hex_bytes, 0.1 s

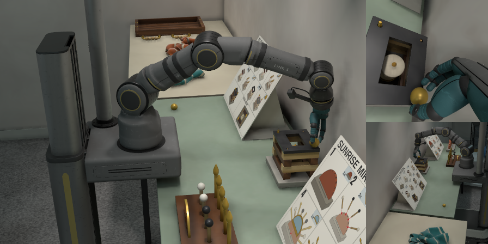R 368 693 1360, -17 94 -30, 47 35 81, 35, tips 12 15 104, 18 63 105, 3 63 106. Base. Camera 836, -1 42 91, 100 3 0

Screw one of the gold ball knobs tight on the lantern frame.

8008008007FB78069B915800800800800800800800800800800800800
